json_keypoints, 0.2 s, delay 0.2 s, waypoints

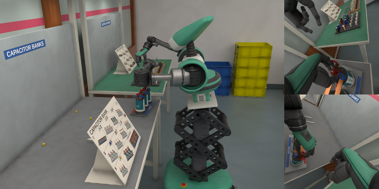R 448 -278 281, 1 1 -100, 76 64 2, 17, tips 15 25 124, 15 69 126, 6 44 74, -10 40 66, -21 39 59. L 398 -154 155, -1 -1 -100, -67 75 0, 23, tips 18 -29 124, 24 -67 125, 6 -66 125, -10 -43 57, -22 -41 51. Base. Camera 85 1673 784, 17 -92 -36, -98 -17 -3
{"right": {"points": [446.6, -279.3, 401.3, 434.3, -289.6, 281.0, 462.3, -266.0, 281.7], "thumb": [15.0, 24.7, 124.4], "index": [15.3, 68.9, 125.7], "middle": [6.4, 43.9, 73.8], "ring": [-10.0, 40.0, 65.9], "little": [-21.1, 39.4, 59.2]}, "left": {"points": [399.0, -153.0, 275.4, 383.2, -138.1, 155.4, 411.8, -170.2, 155.4], "thumb": [17.8, -28.7, 124.3], "index": [24.2, -67.0, 125.3], "middle": [5.5, -66.5, 124.8], "ring": [-10.2, -42.6, 56.5], "little": [-21.8, -41.2, 51.4]}, "base": [0.0, 0.0, 0.000]}

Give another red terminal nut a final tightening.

{"right": {"points": [446.5, -278.8, 401.7, 434.0, -289.1, 281.4, 462.5, -265.5, 282.1], "thumb": [15.3, 24.3, 124.4], "index": [15.1, 68.4, 125.8], "middle": [6.1, 44.1, 73.7], "ring": [-10.0, 39.9, 65.8], "little": [-21.6, 40.2, 59.1]}, "left": {"points": [399.3, -153.1, 287.5, 382.3, -136.9, 167.5, 413.3, -171.6, 167.5], "thumb": [16.1, -26.0, 124.3], "index": [24.2, -67.3, 125.8], "middle": [6.5, -67.4, 124.8], "ring": [-10.2, -40.0, 60.8], "little": [-21.7, -40.3, 54.1]}, "base": [-0.2, 0.6, 0.000]}
